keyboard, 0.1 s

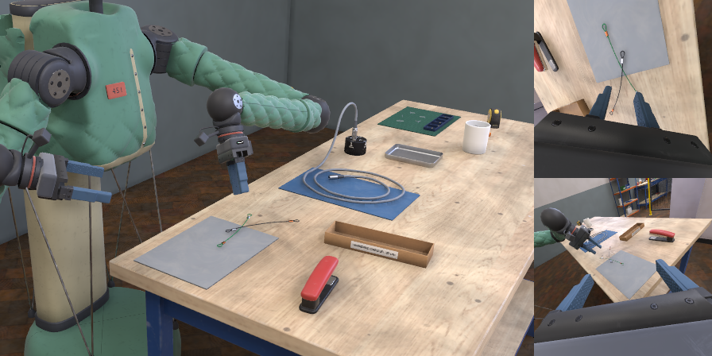R -312 521 1215, 90 29 33, 33 5 -94, 110. L -41 635 1481, 22 89 -41, -36 46 81, 40. Camera 720, 1 38 93, 100 -4 0

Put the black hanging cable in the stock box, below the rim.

L> d6 f3 s1 i2 j1 x3
